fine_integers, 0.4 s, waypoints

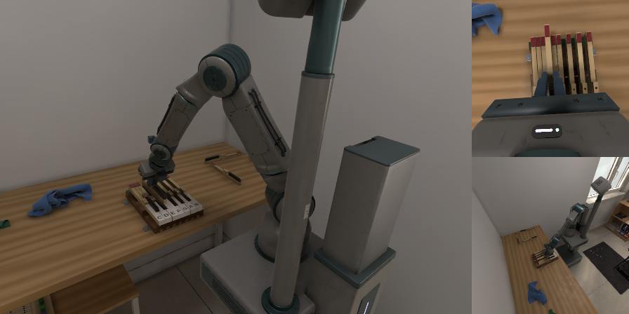R 532 194 109, 55 0 -84, 0 -100 0, 11. Base. Camera -376 561 649, 70 -58 -41, -62 -78 5
53158,19440,10856,30108,-52,8958,1108,0,0,0

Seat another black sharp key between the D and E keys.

53048,19459,8811,30206,-233,8889,9,0,3,4
